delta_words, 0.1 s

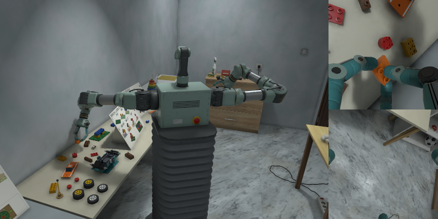R 414 508 1631, -39 81 44, 54 -19 82, 142, tips 0 -82 147, 71 41 147, -71 41 147. L -589 803 1438, -16 85 -51, -28 -53 -80, 19, tips 0 9 140, 21 -6 145, -21 -6 144. Base. Camera 901, 1 37 93, 100 -2 0

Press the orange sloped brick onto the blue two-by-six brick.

R right 0 tipaway 0 L close 14t500502501i476502489m524502489 B500500500
